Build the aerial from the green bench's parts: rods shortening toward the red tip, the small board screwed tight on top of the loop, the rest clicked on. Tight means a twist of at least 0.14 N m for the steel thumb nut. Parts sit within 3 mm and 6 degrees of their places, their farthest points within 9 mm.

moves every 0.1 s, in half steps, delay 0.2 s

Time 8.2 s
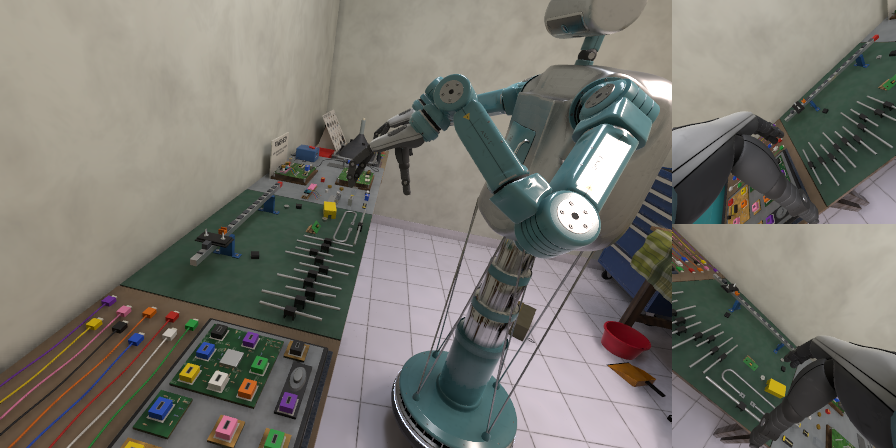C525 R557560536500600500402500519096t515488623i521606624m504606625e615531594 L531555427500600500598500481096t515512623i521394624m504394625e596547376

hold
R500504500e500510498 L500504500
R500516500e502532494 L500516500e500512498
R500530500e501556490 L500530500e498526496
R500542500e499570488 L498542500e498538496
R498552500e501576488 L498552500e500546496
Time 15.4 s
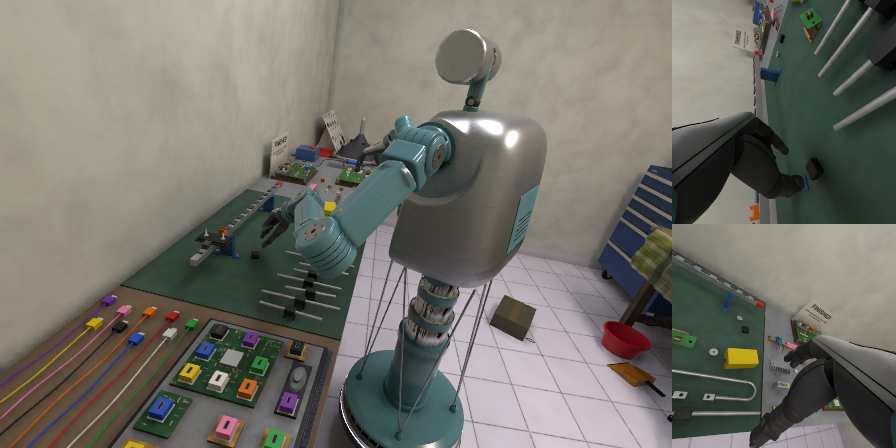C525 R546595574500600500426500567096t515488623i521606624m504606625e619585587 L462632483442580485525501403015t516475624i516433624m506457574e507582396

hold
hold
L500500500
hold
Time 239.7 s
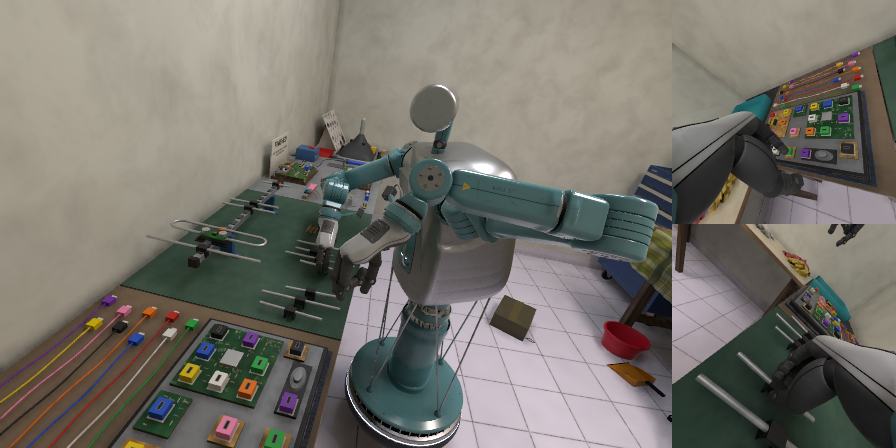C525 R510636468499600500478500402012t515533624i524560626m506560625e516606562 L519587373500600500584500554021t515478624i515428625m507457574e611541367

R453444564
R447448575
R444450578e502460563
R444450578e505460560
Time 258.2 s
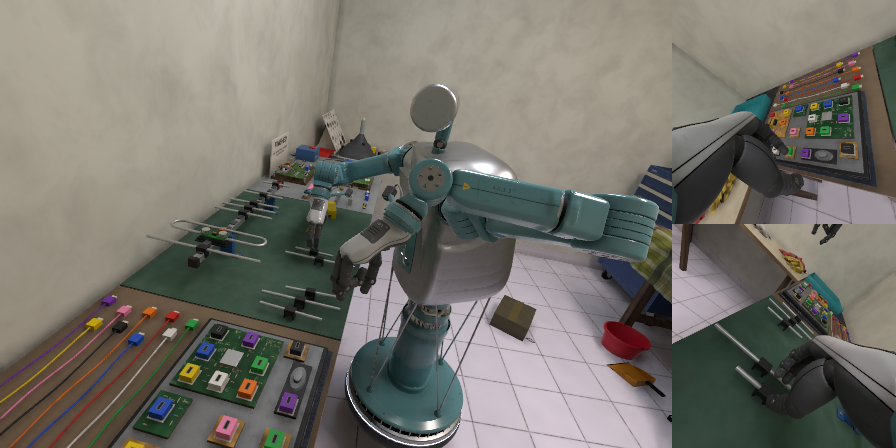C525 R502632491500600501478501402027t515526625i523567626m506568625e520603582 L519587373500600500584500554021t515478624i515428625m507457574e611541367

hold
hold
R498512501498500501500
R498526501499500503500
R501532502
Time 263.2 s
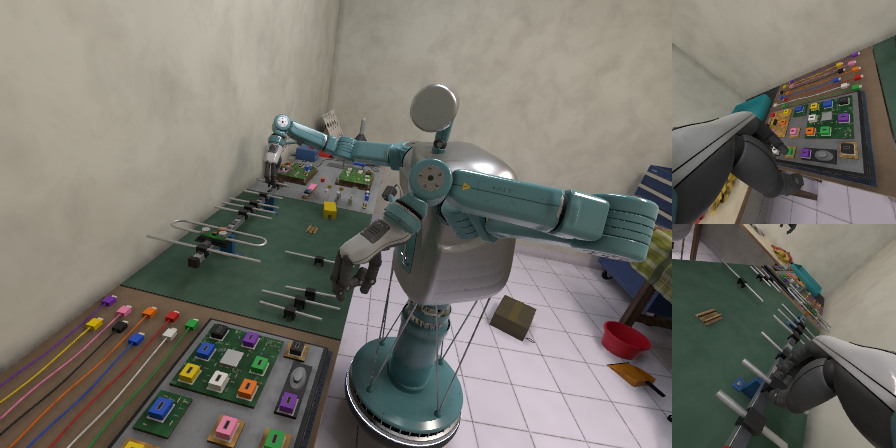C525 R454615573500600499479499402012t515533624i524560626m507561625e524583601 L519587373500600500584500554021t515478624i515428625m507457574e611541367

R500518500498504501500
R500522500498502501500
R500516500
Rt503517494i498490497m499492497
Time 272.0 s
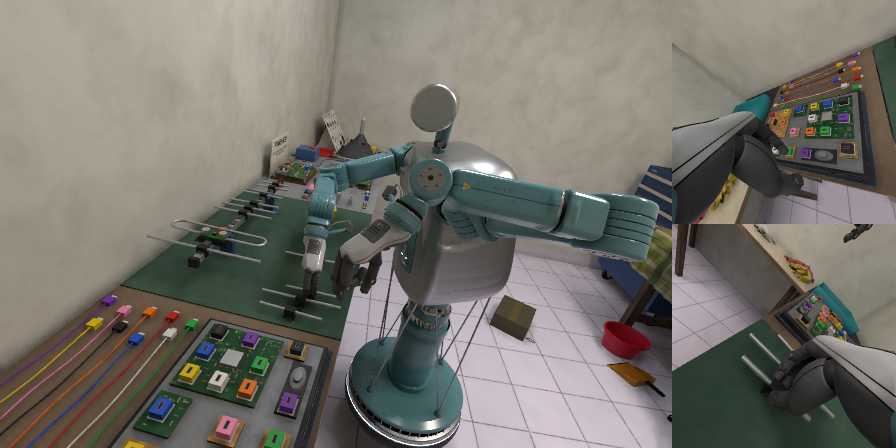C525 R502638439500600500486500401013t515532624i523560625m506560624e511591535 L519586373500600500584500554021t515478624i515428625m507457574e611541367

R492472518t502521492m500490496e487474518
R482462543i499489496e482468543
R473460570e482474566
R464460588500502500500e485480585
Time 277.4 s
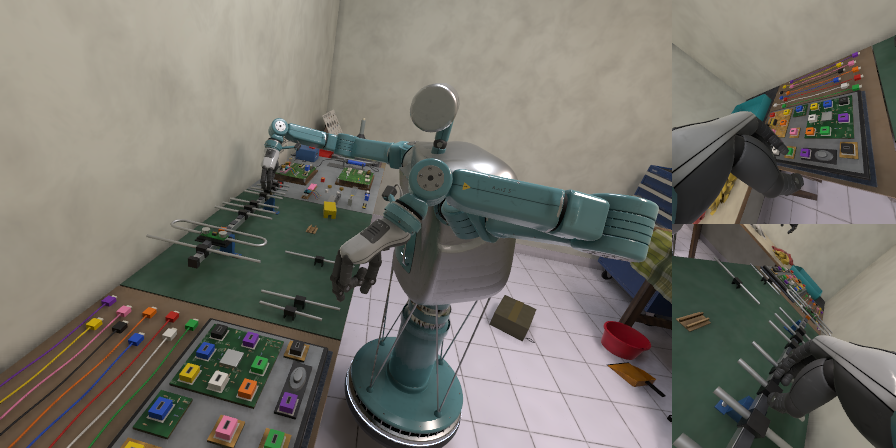C525 R452615563497600499482498402018t515530624i524564625m506563625e523577601 L519587373500600500584500554021t515478624i515428625m507457574e611541367

R500506513501502497500t500505499i500498500m500497500
R501516508501502497500t500497501i500500501m500500501
R500524504t500502500i500499500m500499500
R498530501t501510497i499494498m500495498
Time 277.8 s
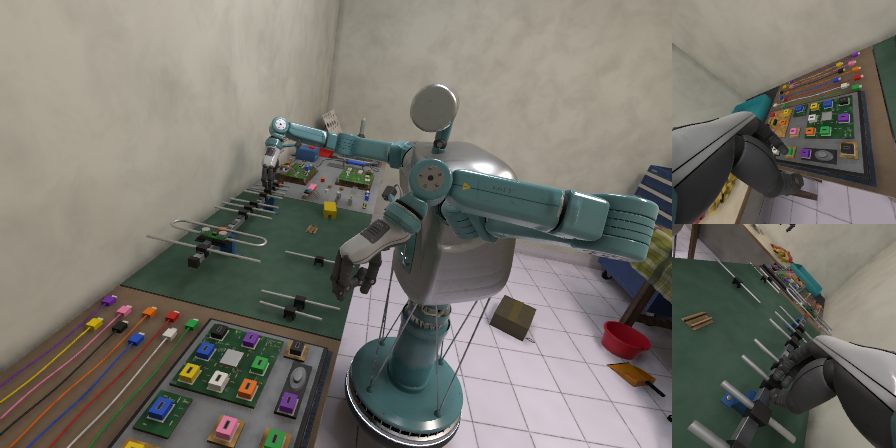C525 R452616565499600500480500402010t515535623i524561625m506560625e523577601 L519587373500600500584500554021t515478624i515428625m507457574e611541367

R499538503t502519493i499491497m500491496
R500538506t499496501i501502501m500503501
R500532511i501505503
R500516513
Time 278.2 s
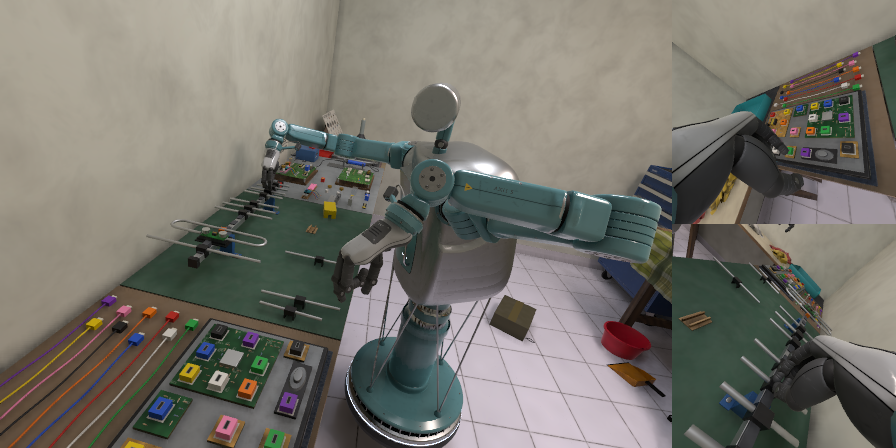C525 R452617564498600498481498402000t516545620i523555623m506554622e523578601 L519587372500600500584500554021t515478624i515428625m507457574e611541367

R502500510t500493501i501509503m501507502
R500486506t500496501i501509503
R501476502m500502501
R500476500i500501500
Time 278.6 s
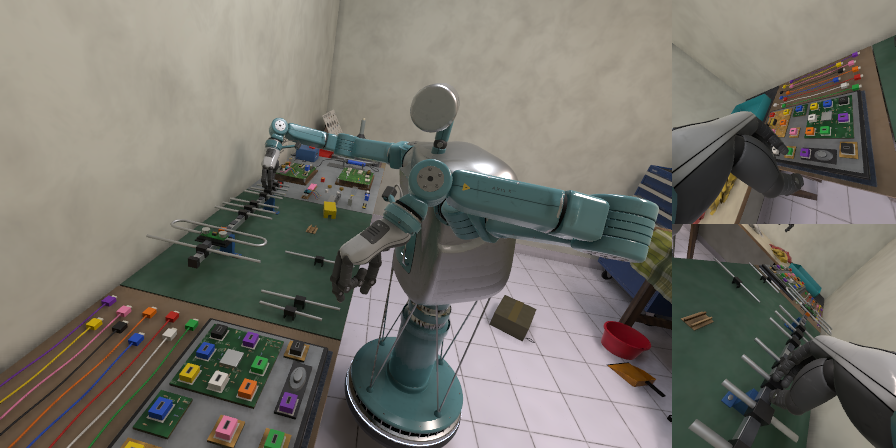C525 R452616566500600500480500402016t515532624i524563626m507563625e523578601 L519587373500600500584500554021t515478624i515428625m507457574e611541367

Ri500497499m500499500
hold
hold
hold
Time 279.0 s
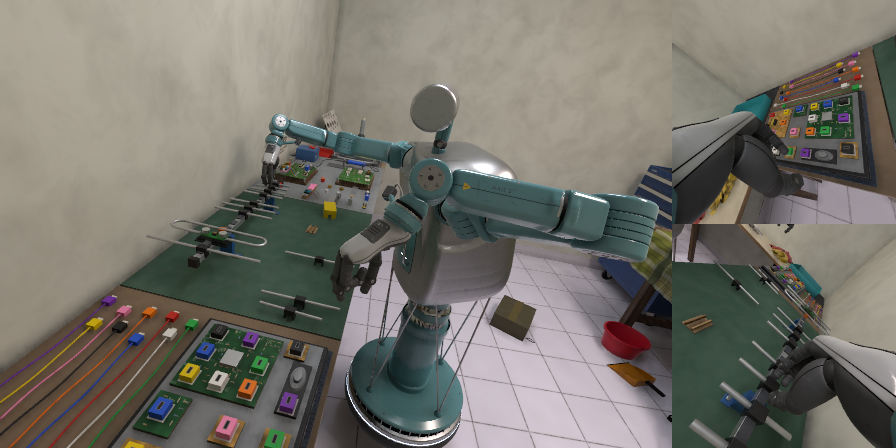C525 R452613566500600500480500402017t515531625i524563626m507563626e522576601 L519586373500600500584500554021t515478624i515428625m507457574e611541367

R512500481e508496510
R525500459
R542502435
R553504418t500498500i499501500m500502500
R561508405t500495500i499505500m500505500
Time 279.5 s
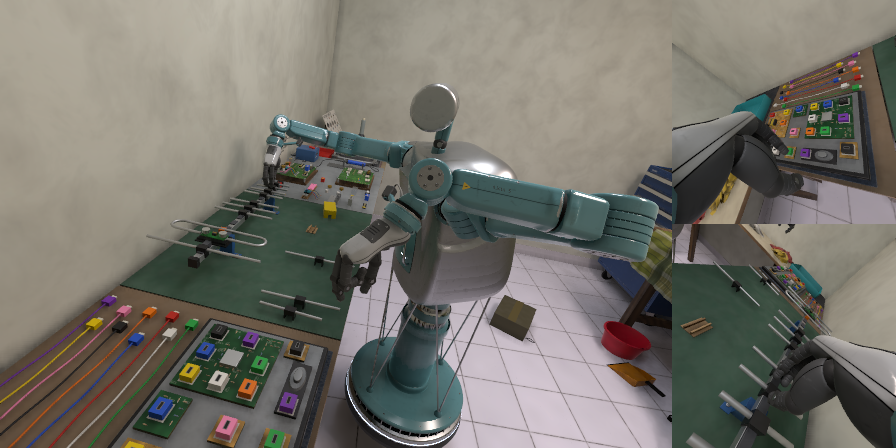C525 R456613560499600501480500402017t515531625i524563626m507563626e525577604 L519586373500600500584500554021t515478624i515428625m507457574e611541367

R562510402
R564514402e503506501
R564516402e496504495
R564520402
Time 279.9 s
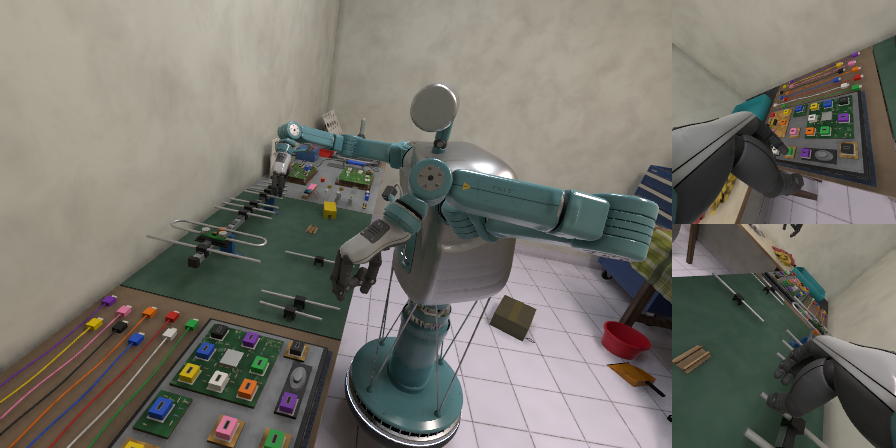C525 R468614541499600501480501402026t515527625i523567626m507567626e527579605 L519586373500600500584500554021t515478624i515428625m507457574e611541367

R562524402
R560524403
R562524402
R562524402
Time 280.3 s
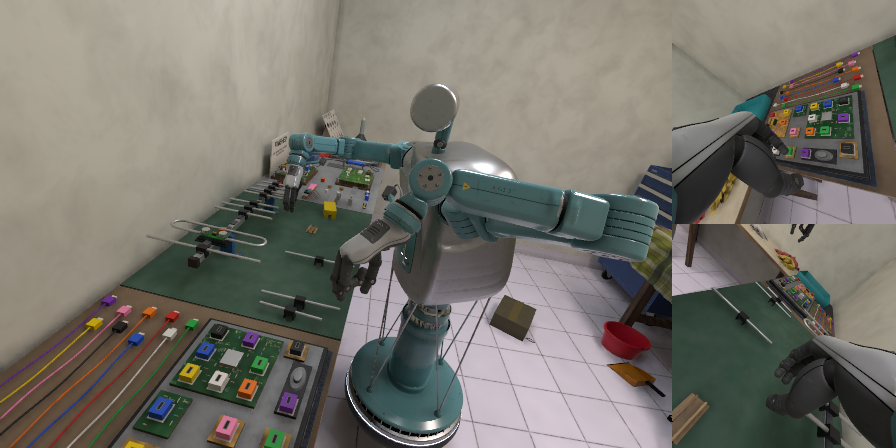C525 R481619521499600501480501402027t515526625i523568626m507567626e524581601 L519587373500600500584500554021t515478624i515428625m507457574e611541367

R562524402e469514450
R562524402e466512442
R561522405
R558522410
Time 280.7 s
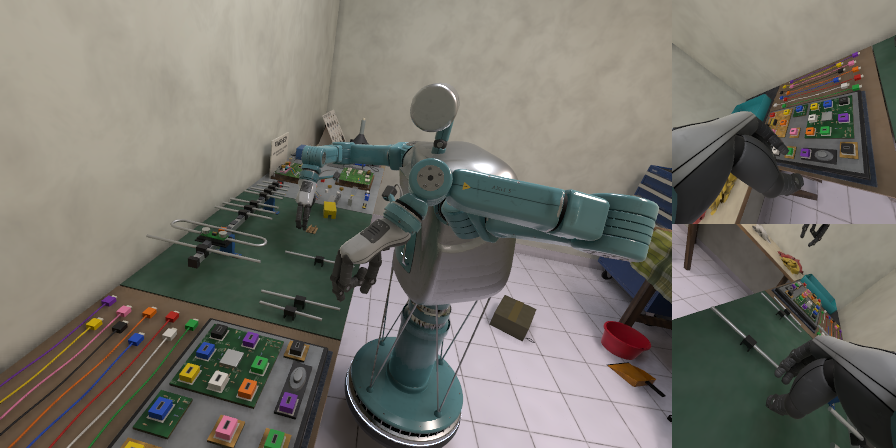C525 R494624500499600501480500402027t515526625i523568626m507567626e517584590 L519586373500600500584500554021t515478624i515428625m507457574e611541367

R550522422
R534528447
R517530472
R505522492
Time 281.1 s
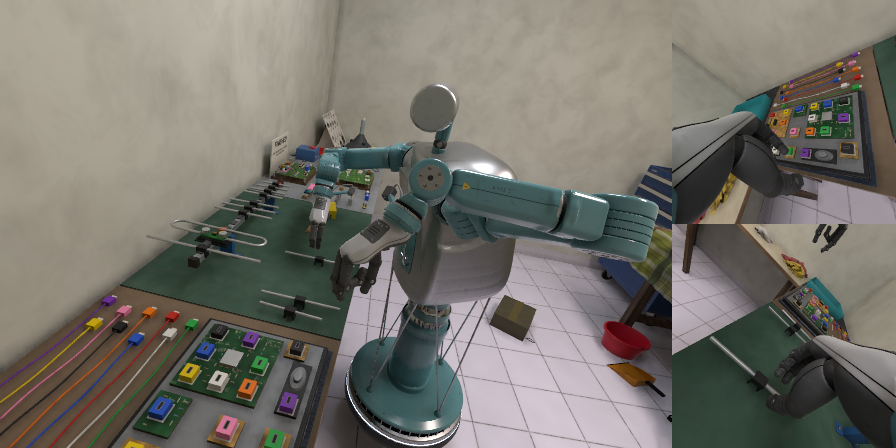C525 R505628483499600500480500402027t515526625i523568626m507567626e512589577 L519586373500600500584500554021t515478624i515428625m507457574e611541367

hold
hold
hold
hold
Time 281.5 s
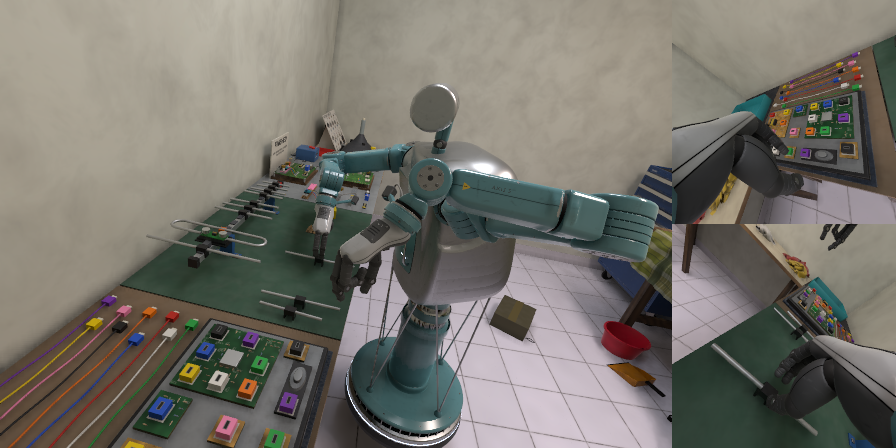C525 R507632481500600500480500402027t515526625i523568626m507567626e512591576 L519586373500600500584500554021t515478624i515428625m507457574e611541367

R500512500
R501524502
R501530502
R498526501
R500516500
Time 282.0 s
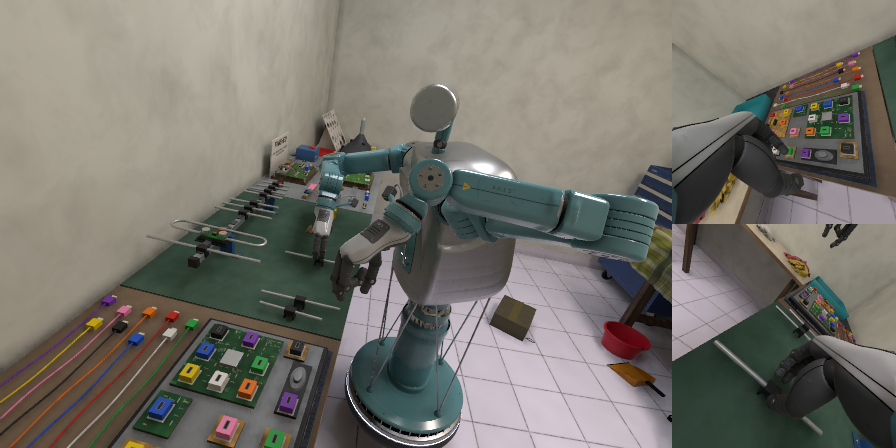C525 R507636481500600500480500402027t515526625i523568626m507567626e513593577 L519587373500600500584500554021t515478624i515428625m507457574e611541367

R500506500
hold
Rt500505500i500495500m500497500
Rt500507500i500493500m500494500
Ri500493500
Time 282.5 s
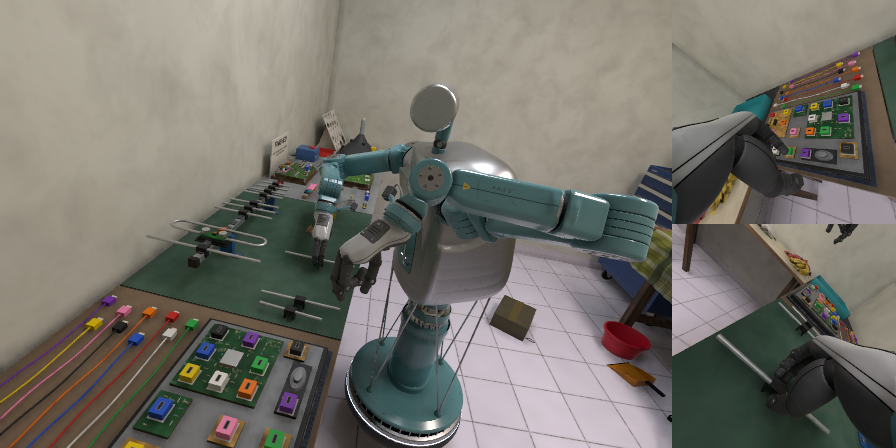C525 R507638481500600500480500402026t515526625i523568626m507567626e514594577 L519586373500600500584500554021t515478624i515428625m507457574e611541367

Rt500506500i500493500m500494500
Rt500501499i500498499m500494499
Rt501509497i499494498m499496498
Rt502519493i499491496m499493496
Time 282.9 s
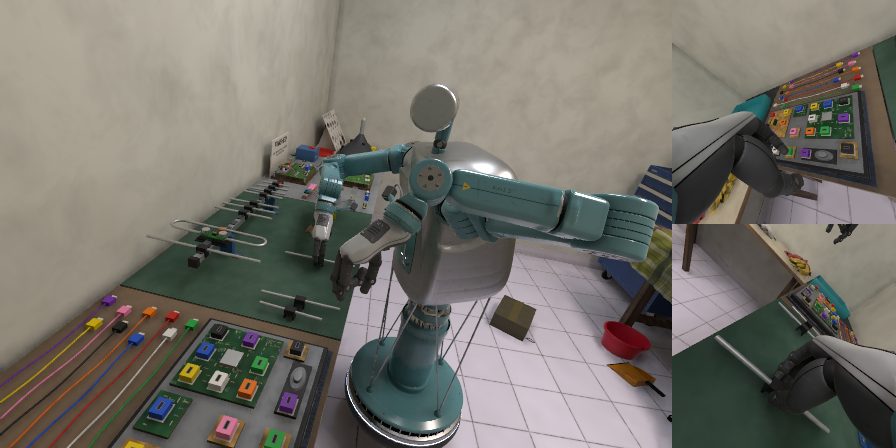C525 R507638481500600500480500402015t515531625i524561627m507561626e514594577 L519587373500600500584500554021t515478624i515428625m507457574e611541367

Rt503526490i498488496m499491495
hold
Rt503523491
Rm499490495
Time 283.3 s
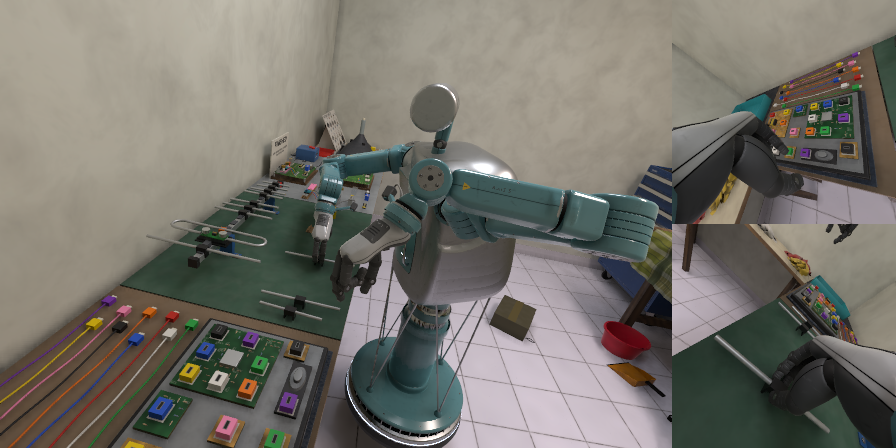C525 R507638481500600500480500402012t515533624i524560626m506561625e514594577 L519587373500600500584500554021t515478624i515428625m507457574e611541367

Ri498487495
hold
hold
R500482500
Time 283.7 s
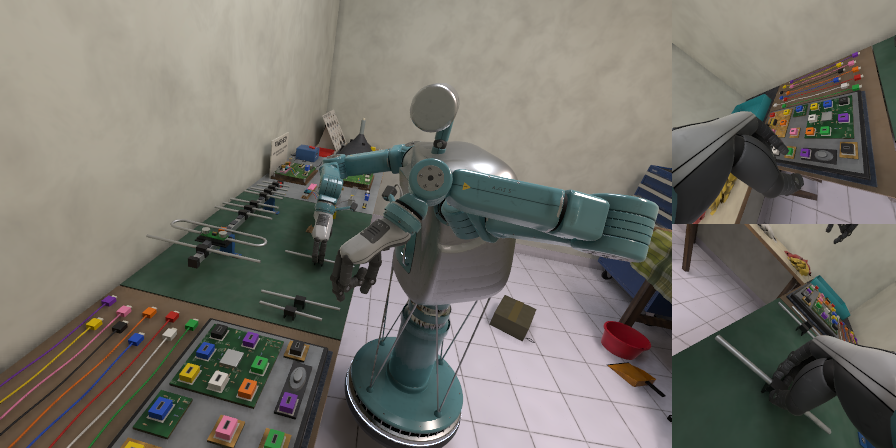C525 R507638481500600500480500402012t515533624i524560626m506561625e514594577 L519587373500600500584500554021t515478624i515428625m507457574e611541367

R500462500
R500438500
R500418500499500498500
R500404500e483442496
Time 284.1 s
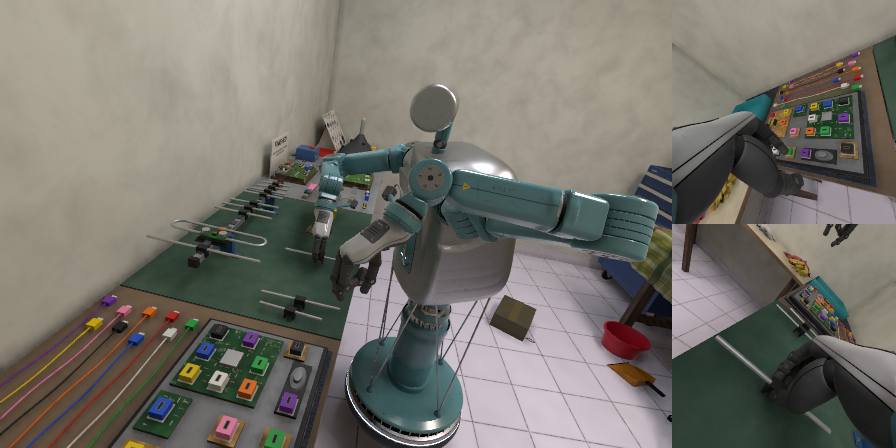C525 R507633481500600500480500402012t515533624i524560626m506561625e512591577 L519587373500600500584500554021t515478624i515428625m507457574e611541367

R500400500e485438493
R500404500e486442492
R500412500500500500500e490450491
R500432500e493460492
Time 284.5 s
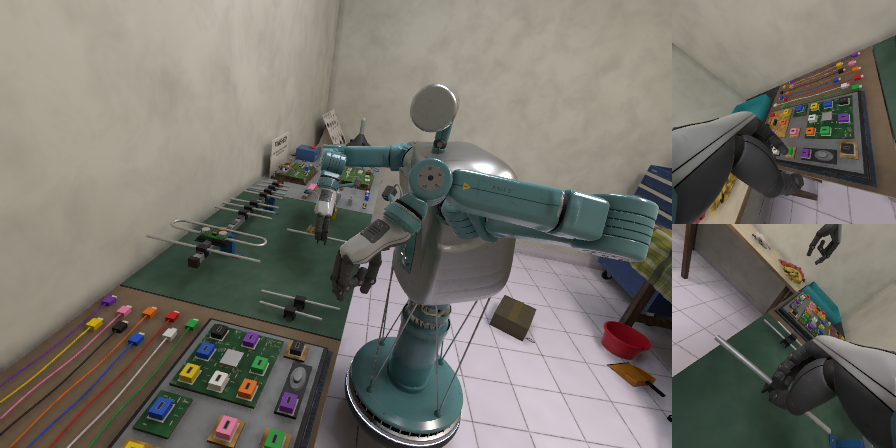C525 R507613481500600500480500402012t515533624i524560626m506561625e509579575 L519586373500600500584500554021t515478624i515428625m507457574e611541367

R500454500
R500478500
hold
hold
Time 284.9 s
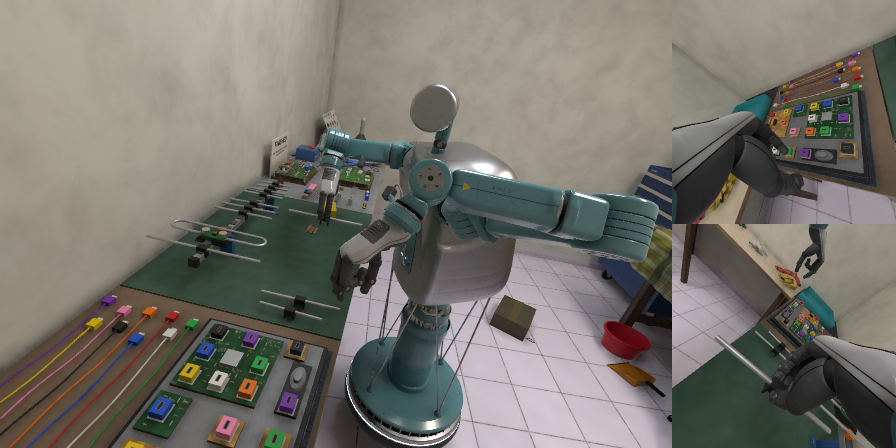C525 R507601481500600500480500402012t515533624i524560626m506561625e508573574 L519587373500600500584500554021t515478624i515428625m507457574e611541367

hold
B501503500
B503512500
B507526501
B510539502
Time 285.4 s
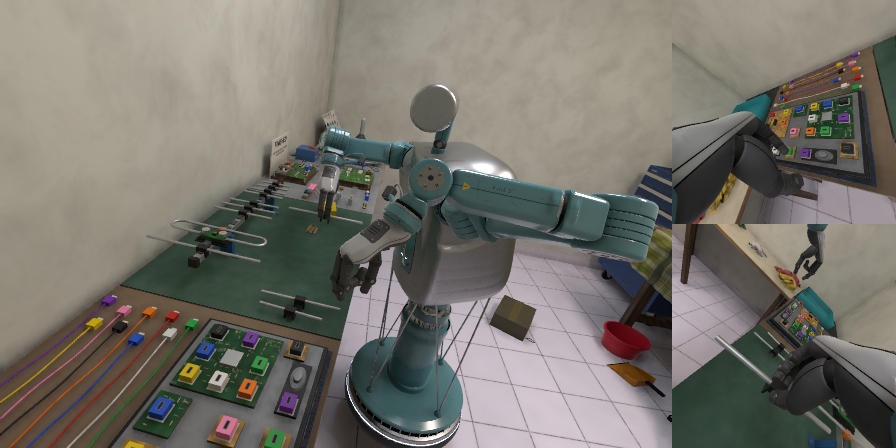C525 R507600480500600500480500402012t515533624i524560626m506561625e508573572 L519586372500600500584500554021t515478624i515428625m507457574e610541365

B513549503
B514555503
R499500498 B515559503
B515559503
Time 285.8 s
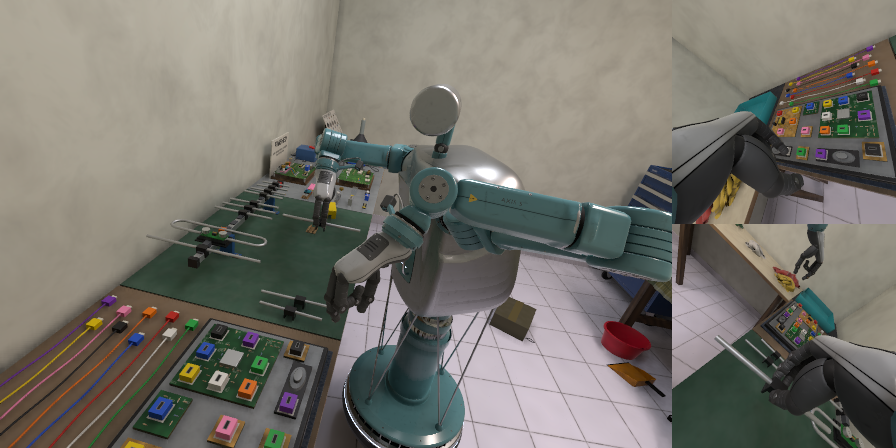C525 R503601465500600500481500402012t515533624i524560626m506561625e505573558 L516586357500600500584500554021t515478624i515428625m507457574e608541352

B515555503
B513548503
B510538502
B507527502
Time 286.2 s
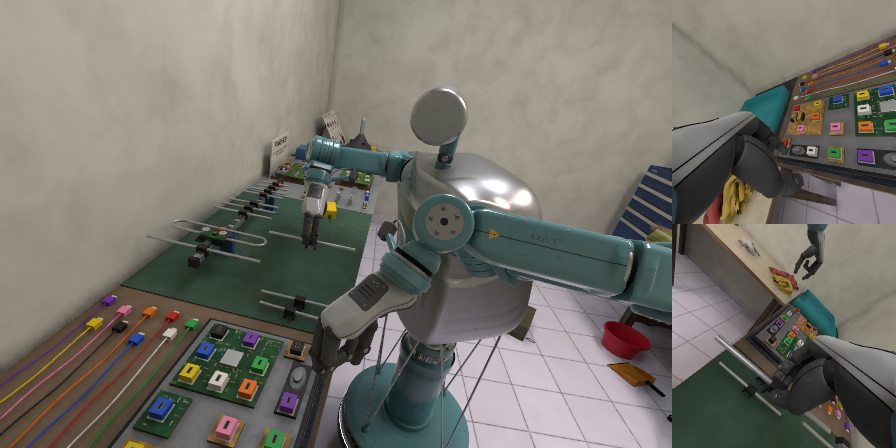C525 R498601435500600500482500402012t515533624i524560626m506561625e497573526 L511587327500600500583500555021t515478624i515428625m507457574e603541321

B503513501
hold
hold
hold
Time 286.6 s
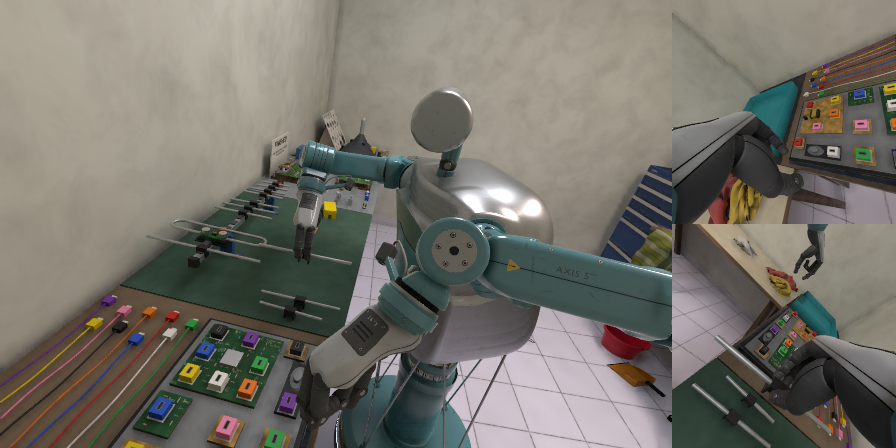C525 R496601424500600500482500402012t515533624i524560626m506561625e496573518 L510587316500600500583500556021t515478624i515428625m507457574e602541313

hold
hold
hold
R486500515
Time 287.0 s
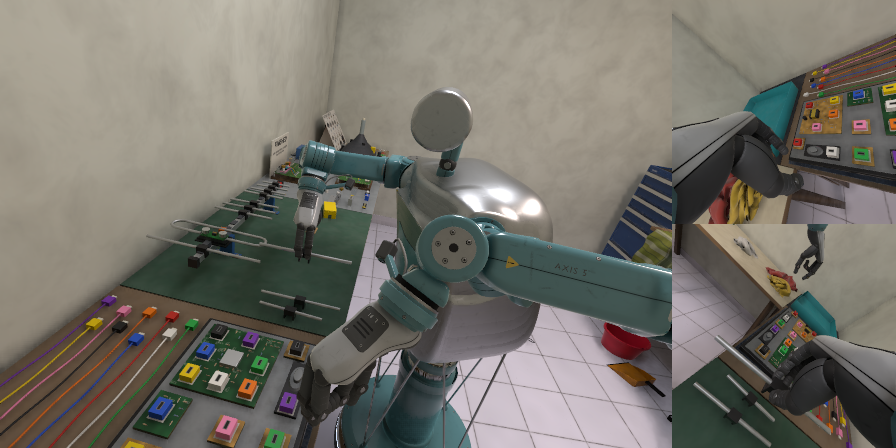C525 R496601425500600500482500402012t515533624i524560626m506561625e496573518 L510587317500600500583500556021t515478624i515428625m507457574e602541314

R469500532
R449500554t502522492i498487495m500490496
R433500568
R425500577500502500500
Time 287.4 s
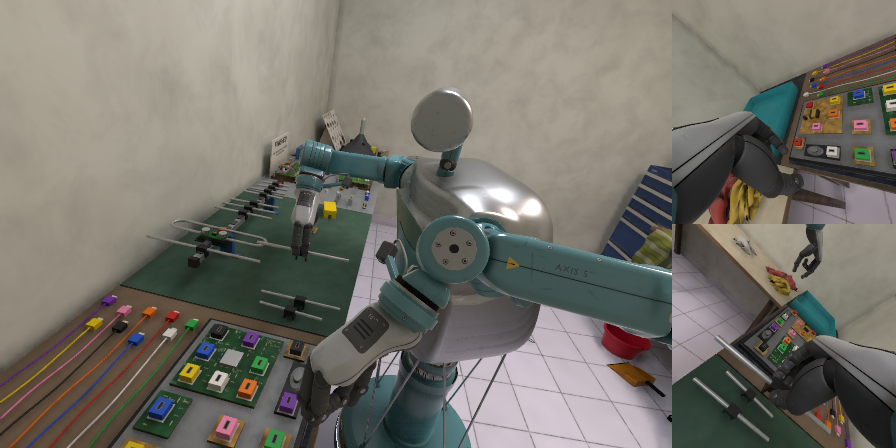C525 R492600429500600500482500402012t515533624i524560626m506561625e497574524 L510587317500600500583500556021t515478624i515428625m507457574e602541313

R423500582
R421500583
R421502583
R420500581
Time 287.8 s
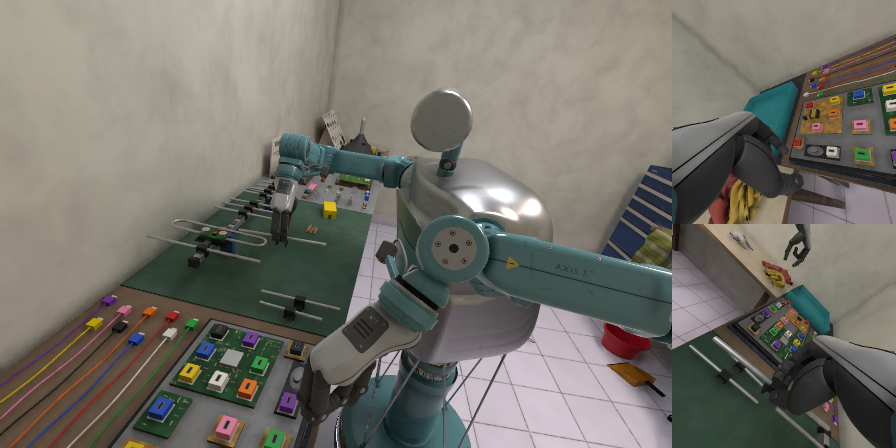C525 R478600443500600499481500402012t514533624i524560625m506561625e501575532 L510587317500600500583500556021t515478624i515428625m507457574e602541313

R421500583
R421504583503502501500e507492514
R422512580e505494507
R424522580
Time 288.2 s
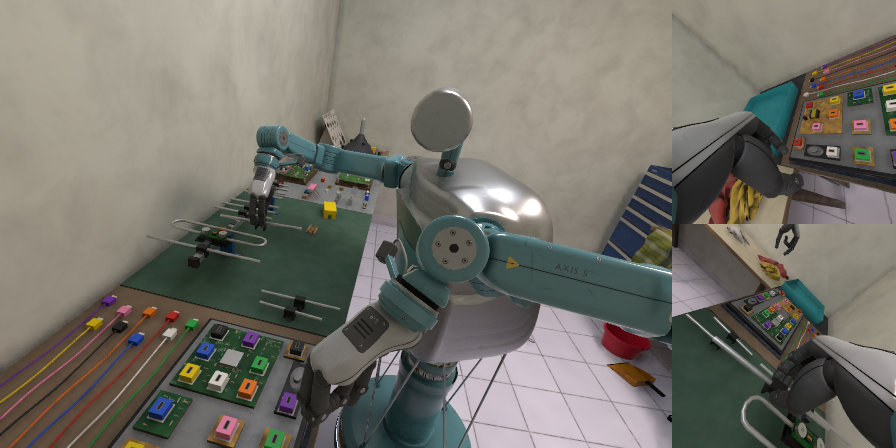C525 R460601463500600499481499402012t514533624i524560625m506561625e505576539 L510587317500600500583500556021t515478624i515428625m507457574e602541313

R425532577500502500500
R431540571
R439540562
R459540542
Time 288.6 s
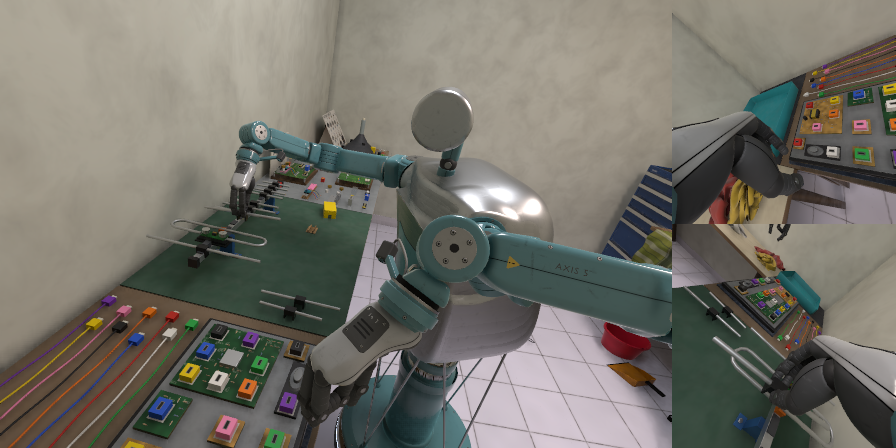C525 R444606479501600500480500402012t514533624i524560625m506561625e504577537 L510587317500600500583500556021t515478624i515428625m507457574e602541313

R479536520
R494522506
R499508503
Rt504523492
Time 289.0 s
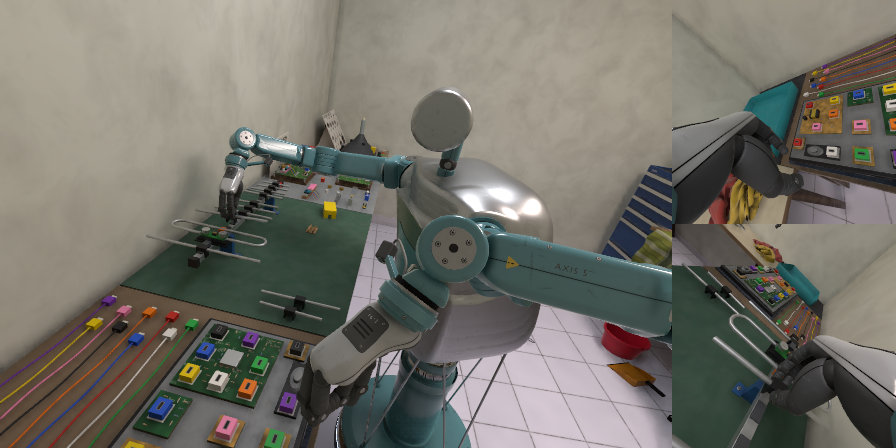C525 R437613486501600500480500402012t514533624i524560625m506561625e503578535 L510587317500600500583500556021t515478624i515428625m507457574e602541313

hold
hold
R500502500499504503500
R500506500498508505500
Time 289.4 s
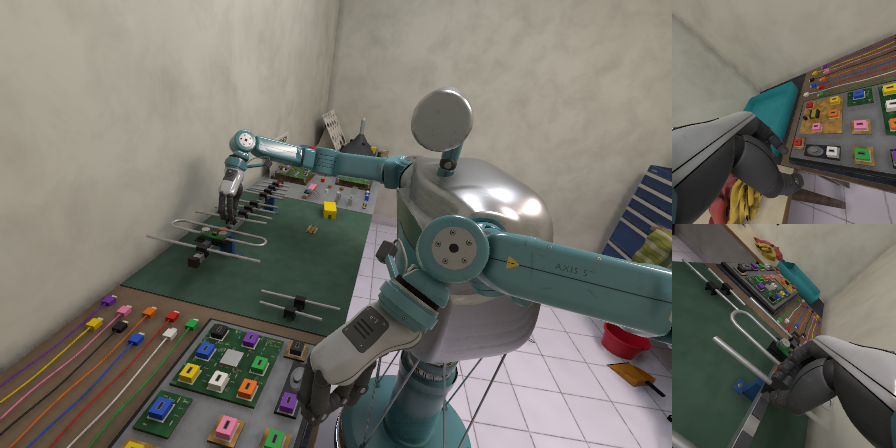C525 R437614487500600500480500402012t514533624i524560625m506561625e503579535 L510587317500600500583500556021t515478624i515428625m507457574e602541313

R501512502497508503500
R501516502499506503500
R500520500499504503500
R500520500
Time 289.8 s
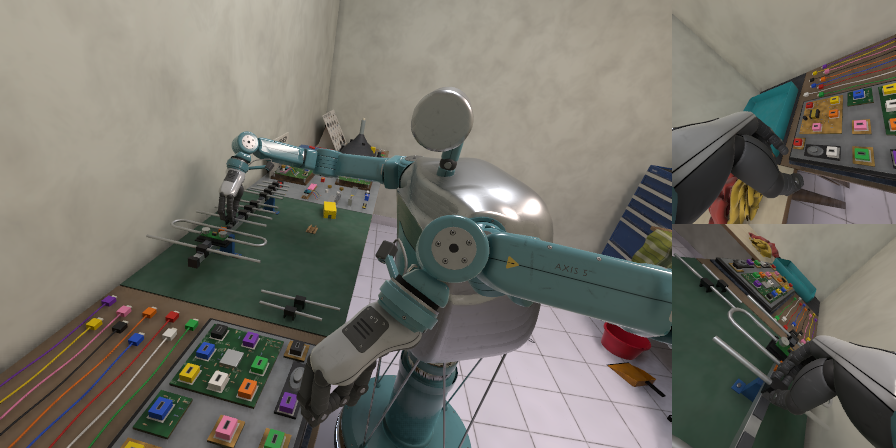C525 R437616487498600499475498403012t514533624i524560625m506561625e505581538 L510586317500600500583500556021t515478624i515428625m507457574e602541313

R500514500
R500506500t503517494i498490496m500492496
Rt501506499i499497499m500497499
Rt500499500i500501500m500501500
